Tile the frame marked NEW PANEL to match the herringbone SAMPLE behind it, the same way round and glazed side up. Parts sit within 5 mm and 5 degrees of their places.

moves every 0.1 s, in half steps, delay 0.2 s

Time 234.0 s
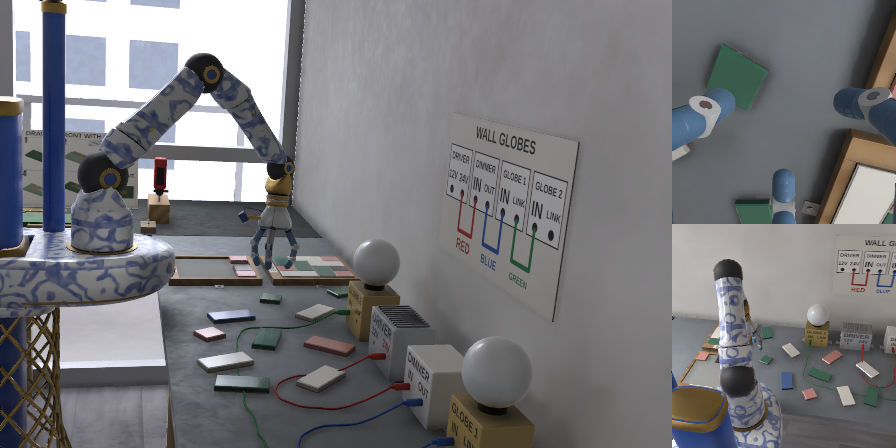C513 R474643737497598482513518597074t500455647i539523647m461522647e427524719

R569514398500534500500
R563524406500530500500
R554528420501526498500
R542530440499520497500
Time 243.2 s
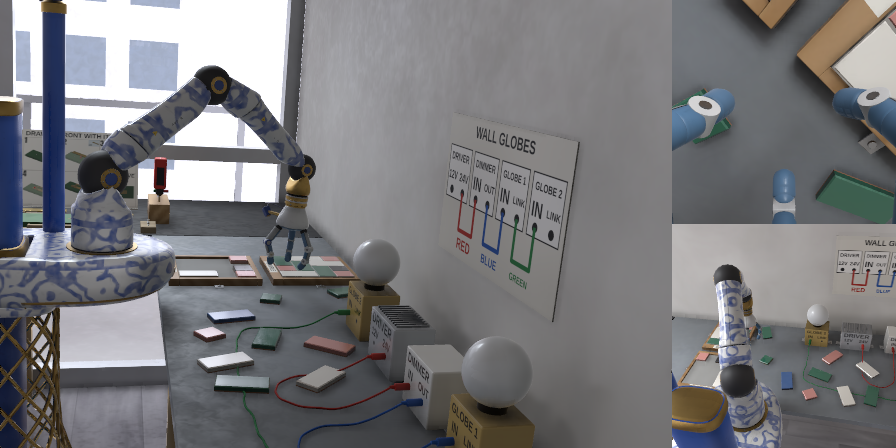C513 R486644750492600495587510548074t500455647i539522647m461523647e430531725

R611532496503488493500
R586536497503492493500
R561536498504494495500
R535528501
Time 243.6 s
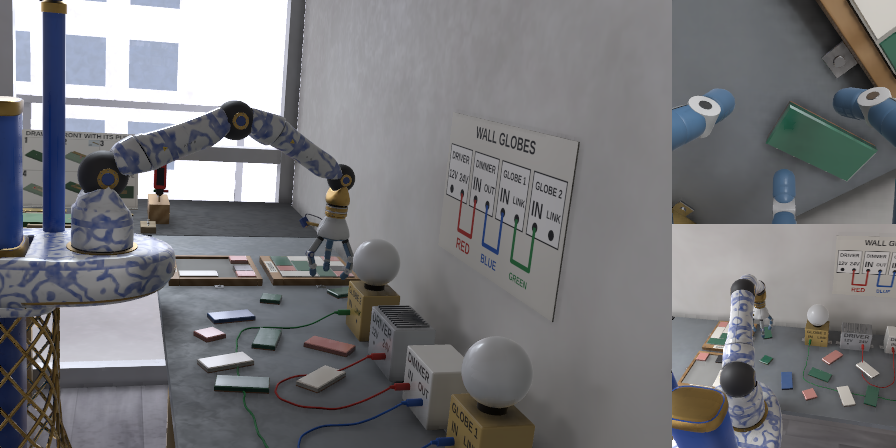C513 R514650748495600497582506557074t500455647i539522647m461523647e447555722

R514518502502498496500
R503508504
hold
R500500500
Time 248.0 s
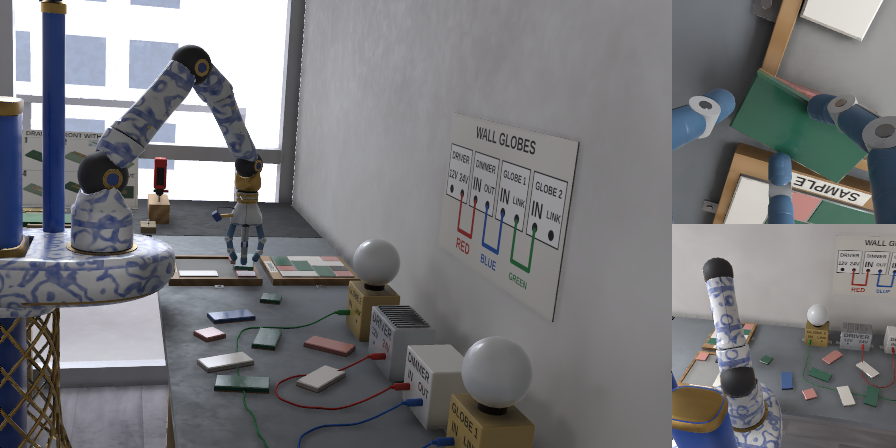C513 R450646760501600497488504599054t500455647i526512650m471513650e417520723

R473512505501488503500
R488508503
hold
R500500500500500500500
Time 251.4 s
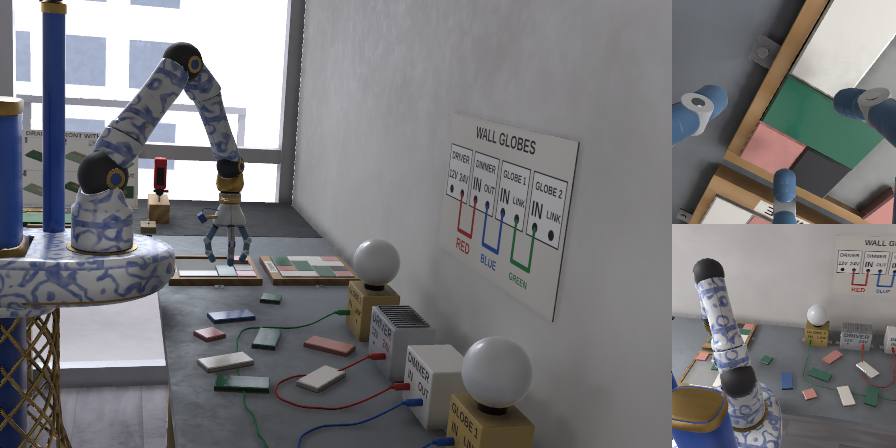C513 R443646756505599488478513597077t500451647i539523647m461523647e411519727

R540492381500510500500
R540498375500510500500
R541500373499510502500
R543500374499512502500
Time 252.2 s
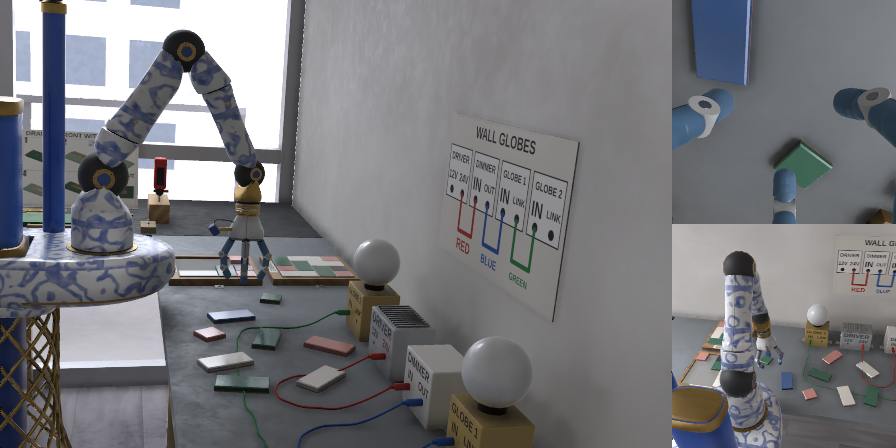C513 R459643704501599489492511599074t500455647i539523647m461523647e417512701

R543500374498512499500e523510449
R542506376498512499500e527516449
R540512380500510500500e531524444
R536522389500510500500
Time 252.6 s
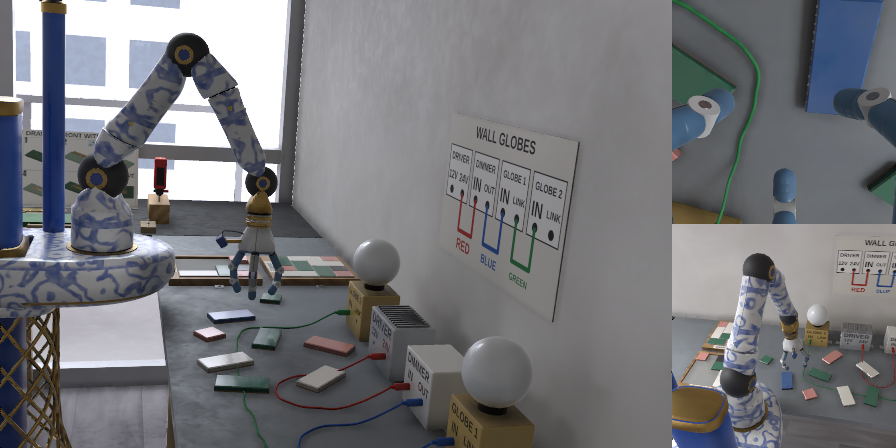C513 R468644673500599489501511599074t500455647i539523647m461523647e423514685

R531530404498508499500
R525532430499506497500
R517532451499504497500
R509526471498502499500
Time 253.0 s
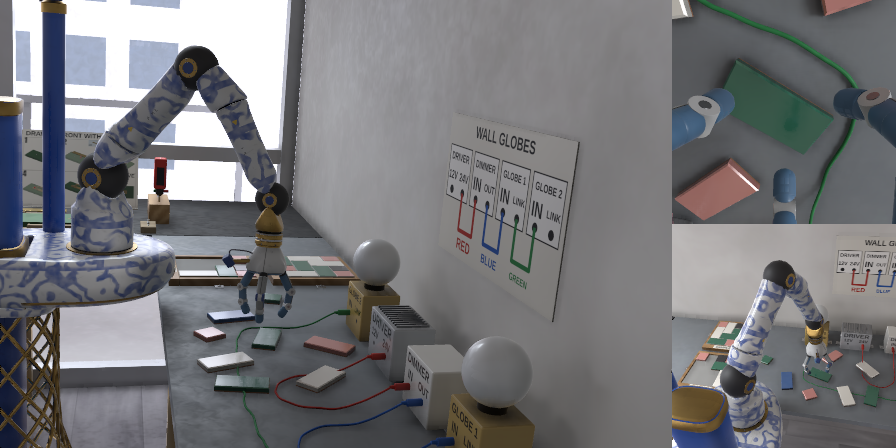C513 R474649654498599490507510599074t500455647i539523647m461523647e429520675

R505516489
R503508499
R500502500
hold
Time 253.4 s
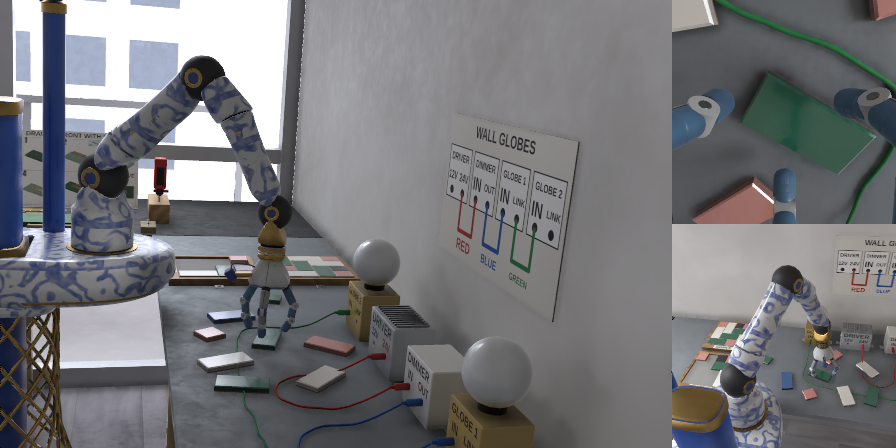C513 R476654648499599489508511599074t500455647i539523647m461523647e433525671

hold
R502508501
R504518502
R504518502501500498500
R502514501
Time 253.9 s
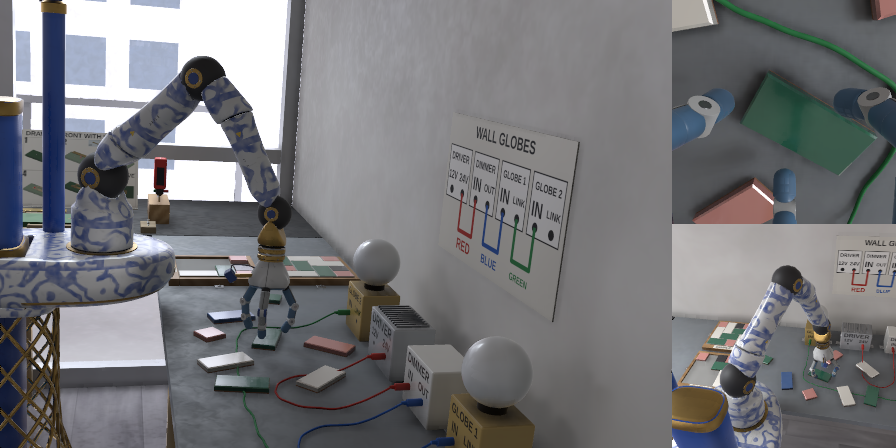C513 R476655648499599489508511599074t500455647i539523647m461523647e434526671

hold
R500502500
hold
hold
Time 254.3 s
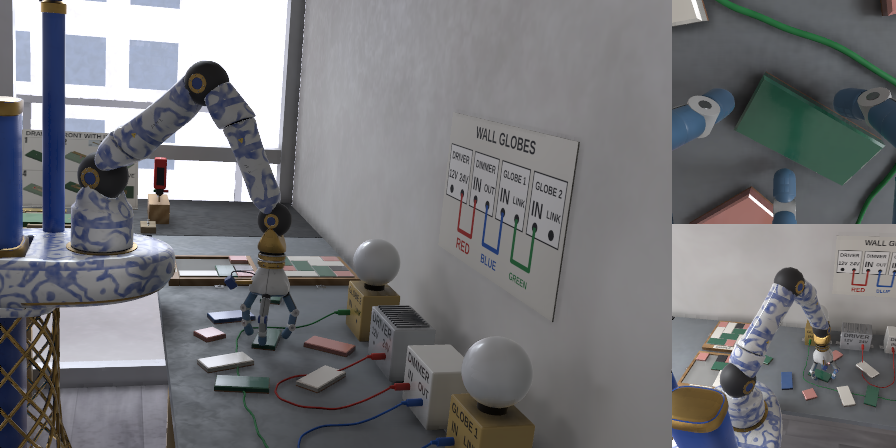C513 R477658648500599490508510599074t500455647i539523647m461523647e435527670

Ri490494501m509494501
Ri493496503m506496503
Ri492496502m507496502
Ri491495500m509495501
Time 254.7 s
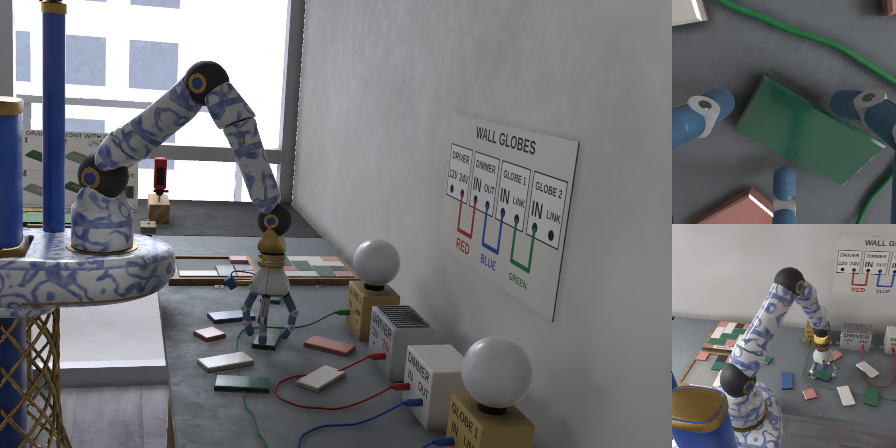C513 R476658648500599490508510599066t500455647i533519648m466520648e435527670

Ri489493499m510494500
Ri489493499m511494499
Ri489494498m512493498
Ri487495498
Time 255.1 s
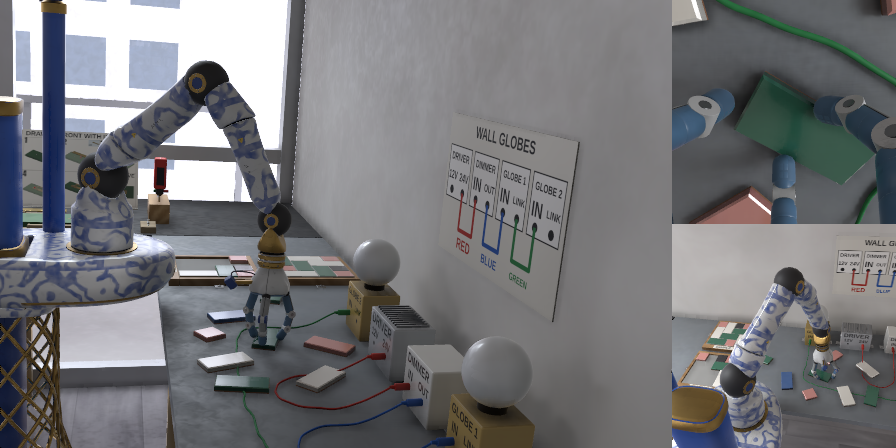C513 R476658648500599490508510599056t500455647i528515649m472515650e435527670

Rm512496497
R500502500i487498497m512498497
Ri488498497
hold
R500500500
R499490502
R498476508
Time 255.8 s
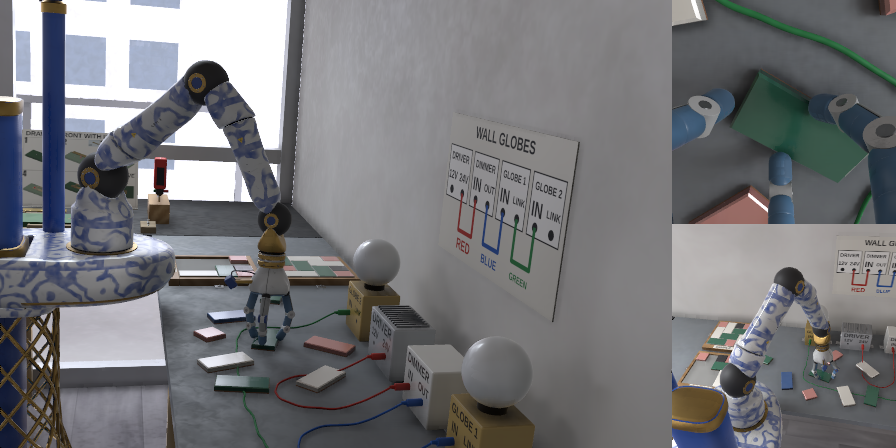C513 R476658648499599490508510599054t500455647i527512650m472513650e435527670

R495458524500498500500
R488446543500496500500
R481448566500496500500
R475458588500494500500
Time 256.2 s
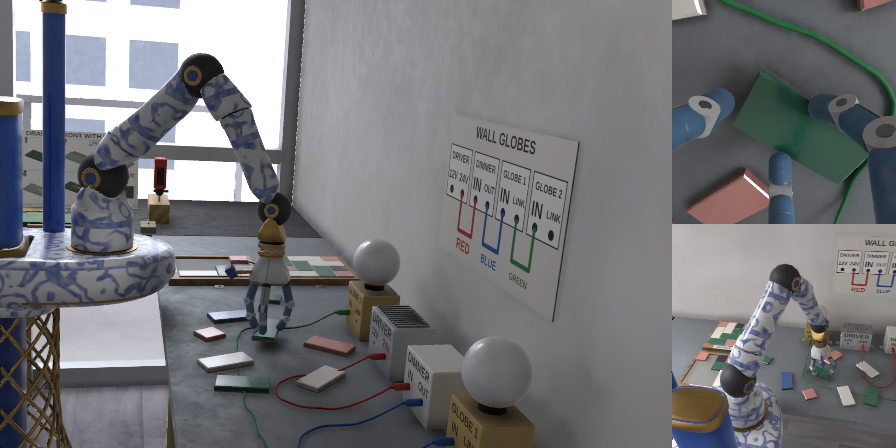C513 R476651652500599490507510599054t500455647i527512650m472513650e432524672

R467476609501492503500
R461490621501492503500
R457498626501492503500
R453500624502492501500
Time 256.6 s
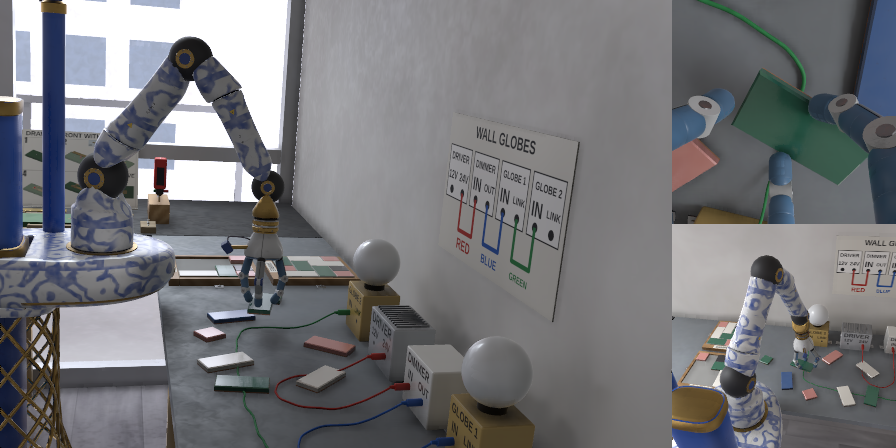C513 R470644673500599489503511599054t500455647i527512650m472513650e424515683

R450500622502490501500
R446500621502490501500
R444500620500492500500
R441500618502492501500
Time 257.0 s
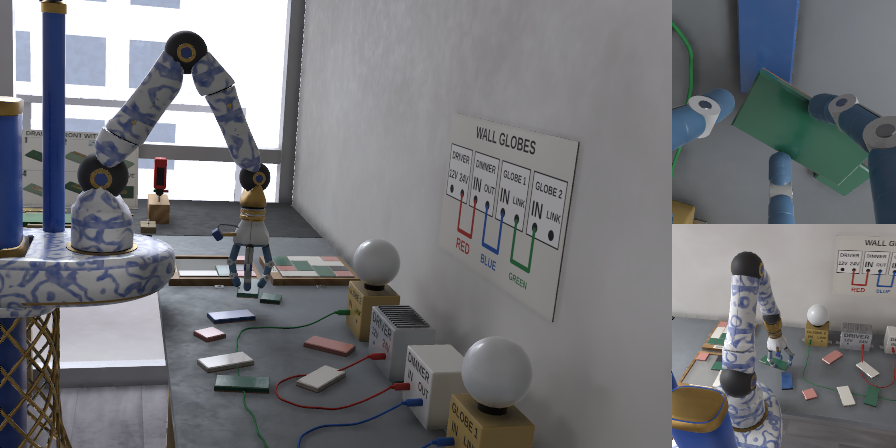C513 R459644703501599490495511599054t500455647i527512650m472513650e417512699

R437500616501490503500
R436498614501490503500
R433498612502492501500
R429500610502492501500e469506556
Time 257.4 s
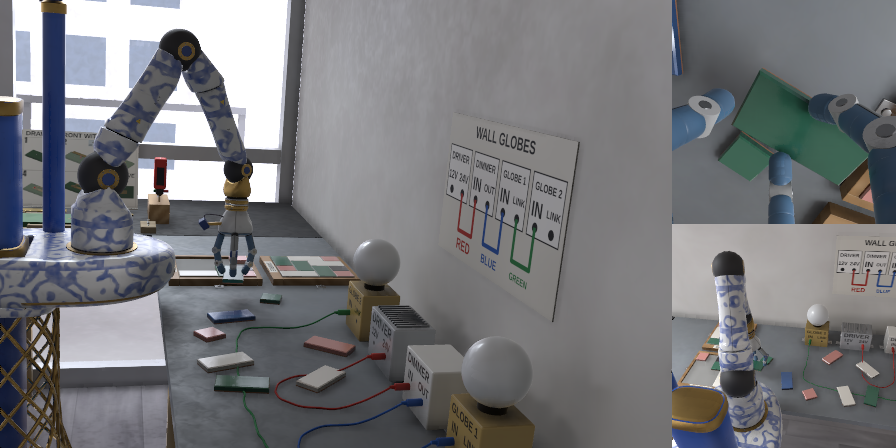C513 R446644729502599489488511599054t500455647i527512650m472513650e412512711

R425500608502492501500
R425500610502492501500
R422502607502490501500
R420506601502490501500
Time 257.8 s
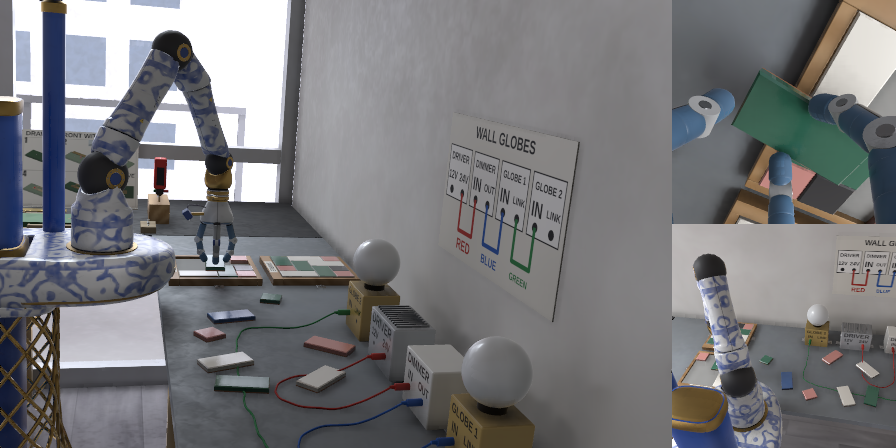C513 R430644753503599489483511598054t500455647i527512650m472513650e404513723

R425510590502492501500
R434514577502494501500
R448516557502496501500
R463514540502496501500
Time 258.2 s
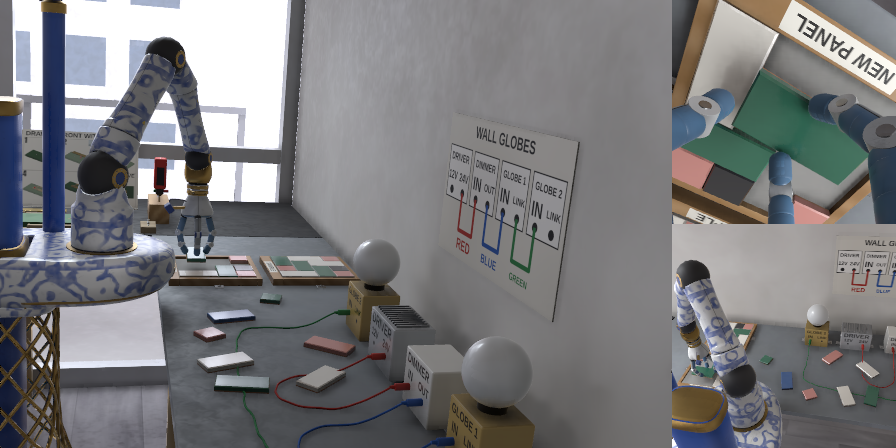C513 R415646774503599489476511597054t500455647i527512650m472513650e399518735

R480510524
R493506510
R499504502
hold
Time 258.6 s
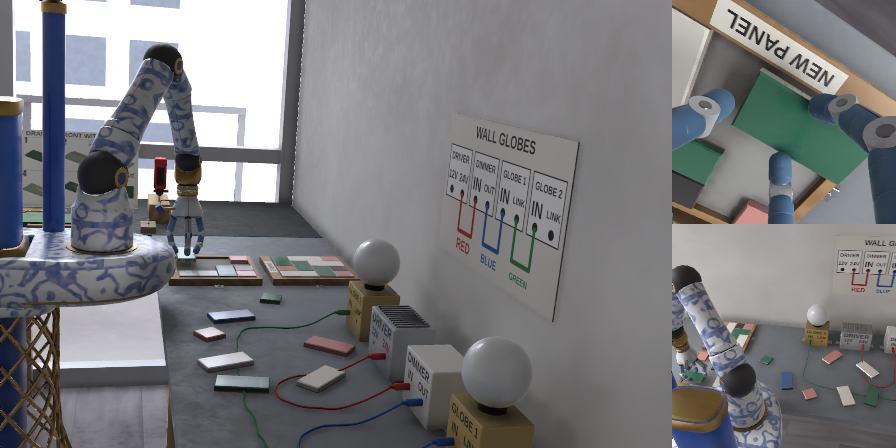C513 R409649780503599490475511596054t500455647i527512650m472513650e397520739

R500498500502500501500
R500498500
hold
R500500500
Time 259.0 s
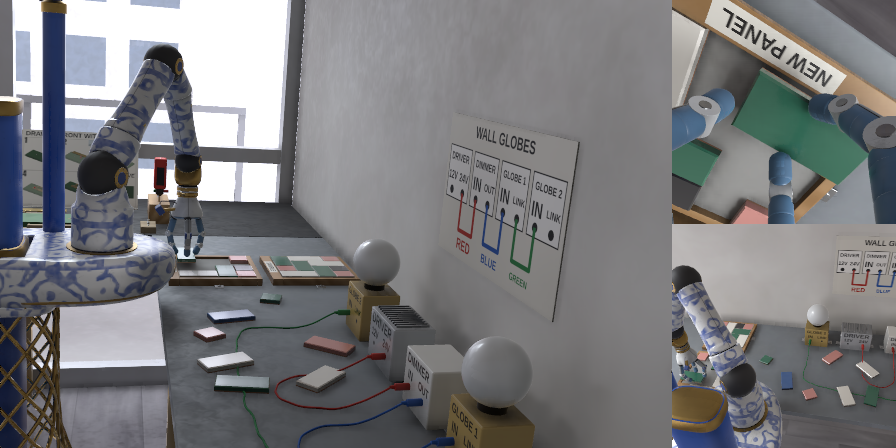C513 R409649780503600491475510596054t500455647i527512650m472513650e397521739

R500502504492500498500
R503506508487500496500
R501514507
R501518503
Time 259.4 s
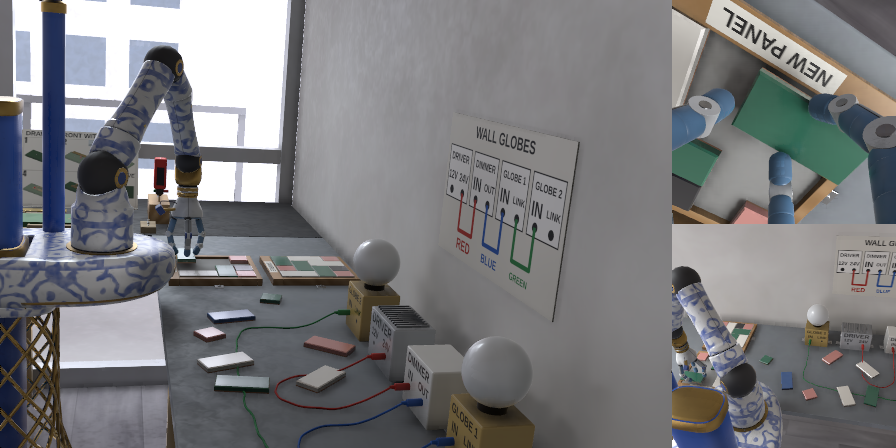C513 R410650781504599485475515596054t500455647i527512650m472513650e397523742

R498516499500500500500
R496512500
R497506501
hold
